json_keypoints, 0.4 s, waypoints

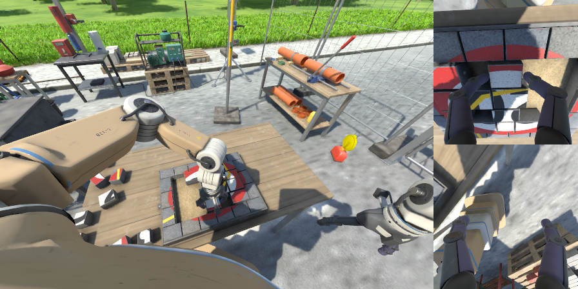R 307 -298 1006, 0 0 -100, -14 -99 0, 126, tips 0 -74 146, 0 74 147. L 307 124 866, 0 0 -100, -61 79 0, 62, tips 0 40 146, 0 -39 147. Base. Camera 92 26 1483, 64 24 -73, 35 -94 0
{"right": {"points": [307.4, -298.2, 1126.0, 317.6, -225.6, 1006.1, 297.2, -370.2, 1005.8], "thumb": [0.0, -74.5, 146.1], "index": [0.0, 73.8, 146.7]}, "left": {"points": [306.7, 124.1, 985.7, 282.0, 156.2, 865.5, 332.0, 91.3, 865.8], "thumb": [0.0, 39.8, 146.1], "index": [0.0, -38.7, 146.9]}, "base": [0.0, 0.0, 0.000]}

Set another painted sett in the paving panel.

{"right": {"points": [307.4, -297.8, 1126.1, 317.6, -225.4, 1006.1, 297.2, -370.1, 1006.1], "thumb": [0.0, -74.4, 146.1], "index": [0.0, 73.6, 146.8]}, "left": {"points": [296.6, 161.5, 1035.5, 266.3, 210.3, 915.2, 327.5, 112.0, 915.7], "thumb": [0.0, 55.9, 146.1], "index": [0.0, -55.7, 146.9]}, "base": [-0.2, -0.2, 0.001]}
